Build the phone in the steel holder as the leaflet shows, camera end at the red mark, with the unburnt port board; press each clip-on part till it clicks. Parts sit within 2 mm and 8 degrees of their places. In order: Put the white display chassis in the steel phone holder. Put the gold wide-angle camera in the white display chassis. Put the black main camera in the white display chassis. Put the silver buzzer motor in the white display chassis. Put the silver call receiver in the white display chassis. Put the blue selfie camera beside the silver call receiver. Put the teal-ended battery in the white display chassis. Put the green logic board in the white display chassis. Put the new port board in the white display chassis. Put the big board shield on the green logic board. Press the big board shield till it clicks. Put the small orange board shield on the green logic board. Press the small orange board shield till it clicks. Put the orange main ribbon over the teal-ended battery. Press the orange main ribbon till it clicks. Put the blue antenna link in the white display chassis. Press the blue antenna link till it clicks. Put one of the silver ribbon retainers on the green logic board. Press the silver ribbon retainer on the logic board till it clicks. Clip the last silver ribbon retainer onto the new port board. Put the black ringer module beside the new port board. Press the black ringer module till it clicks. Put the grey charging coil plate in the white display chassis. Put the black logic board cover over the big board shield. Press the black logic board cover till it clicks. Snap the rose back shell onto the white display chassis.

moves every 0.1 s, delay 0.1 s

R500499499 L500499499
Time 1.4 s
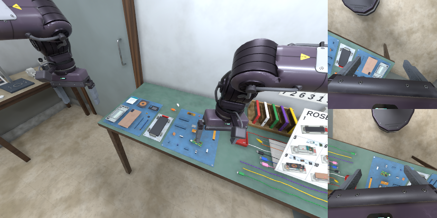C542 R545593314500600500400500505110e604512270 L422575346500600500400500505110e406500271 E503541

R500497499 L500497498
R501491499e499492502 L501491498e502492503
R501483498e499483502 L501482499e502483503
R500476498e499478501 L501476499e503478503
R500473498e498478500 L500473498e505478503
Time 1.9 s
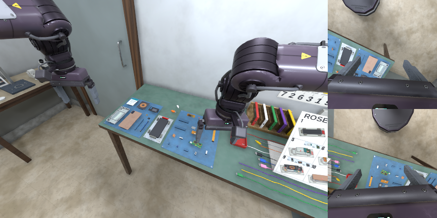C542 R545592313500600500400500505110e604513270 L422574346500600500400500505110e407501271 E503541

R500477499e498479501 L500476498e504480503
R501481500e499481502 L500480499e502481503
R501480500e499481502 L500480499e502481503
R500480499e499480502 L501480499e502481503
R500485498e499482503 L501485498e500483504
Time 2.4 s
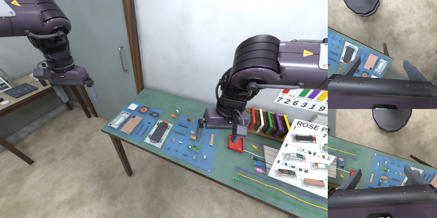C542 R545591314500600500400500505110e604512269 L422573346500600500400500505110e407500271 E503541

R500493498e499489503 L500493498e499490504
hold
hold
R501499499
hold
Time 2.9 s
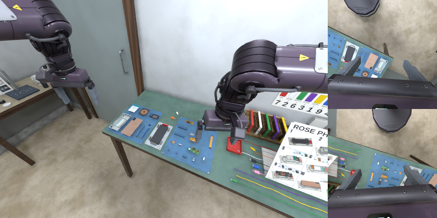C542 R545593314500600500400500505110e604512270 L422575346500600500400500505110e406500271 E503541

L501498498
B503504497
B509510491
B516518484
B523526478
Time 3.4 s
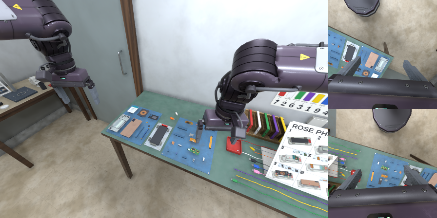C541 R545593314500600500400500505110e604512271 L422574346500600500400500505110e406500271 E503541

B530532472
B535537467
B539542464
B542546460
B545547458
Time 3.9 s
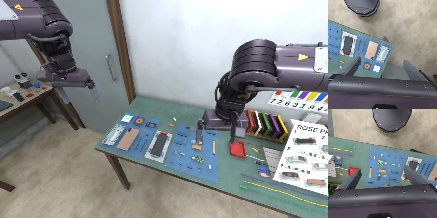C542 R545593314500600500400500505110e604512270 L422575346500600500400500505110e407500272 E503541

B546547457
B545547458
B543546459
B540543462
B536539466
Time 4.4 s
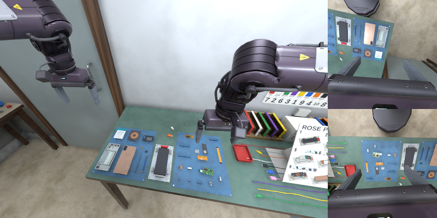C542 R545593314500600500400500505110e605511269 L422575346500600499400500505110e407500271 E503541

B532535470
B526529475
B519521481
B512514488
B506506494
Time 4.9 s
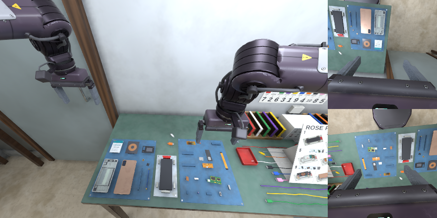C542 R546593313500600500400500505110e606511268 L423575345500600499400500505110e408499269 E503541

hold
hold
hold
hold
hold
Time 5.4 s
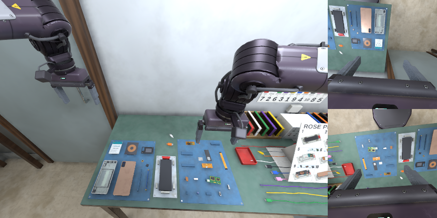C542 R545593314500600500400500505110e604512270 L422575346500600500400500505110e406500271 E503541

hold
hold
hold
hold
E500501
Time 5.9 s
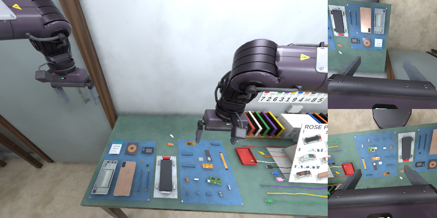C542 R545593313500600500400500505110e604511270 L422575346500600500400500505110e406500271 E503541

E498514
E494539
E491564
E489573
E491558
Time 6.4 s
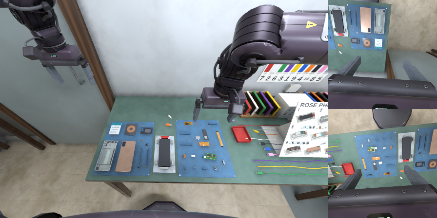C552 R543589317500600500400500503110e603508275 L419571346500600500400500503110e405496271 E501551

hold
hold
hold
hold
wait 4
L499499498501501500500
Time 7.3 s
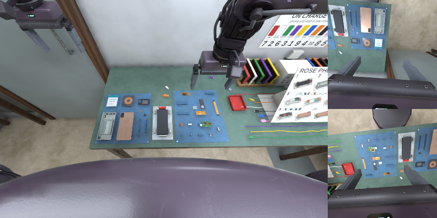C561 R541586321500600500400500500110e602504280 L416568347500600500400500500110e404493272 E500560

L496498498501503500500
L492496498502506500500
L490495497503508500500
L488495496503510501500
L485494496504512501500
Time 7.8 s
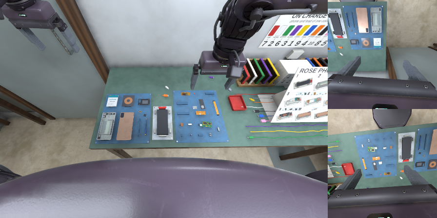C561 R541586321500600500400500500110e602504280 L413567347500600503401500511110e402492269 E500560

L483494495505514501500
L482493494505516501500
L481494494506519502500
L480495493507521502500
L480496492507522502500
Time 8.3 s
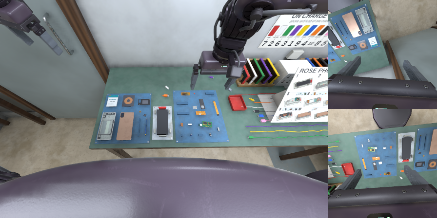C561 R541586321500600500400500500110e602504280 L402564345500599513409495541110e396493261 E500560

L481497492507523503500
L481500491508525504500
L481503491509526504500
L480507489508526505500
L479513488508526506500
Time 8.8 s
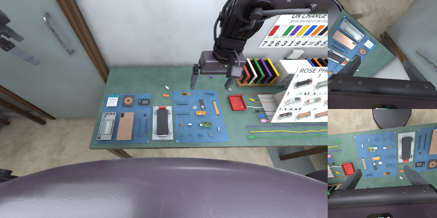C561 R541586321500600500400500500110e602504281 L391564341504596527438481576110e387497247 E500560

L477521486508525506500
L477532483506523505500
L479543481503520504500
L484551480501516504500e484534489
L492555481499515503500e485537494
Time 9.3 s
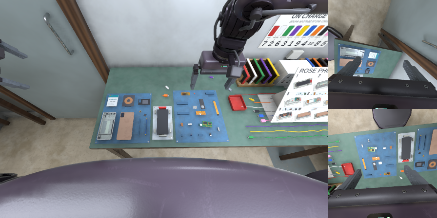C561 R541586322500600500400500500110e603505281 L379582333509593534477469592110e378511234 E500560

L501559482497516503500e487538499
L509559483496517503500e490536505
L518557485496519502500e491538507
L526555487497522502500e493539511
L532551489497524503500e495535515
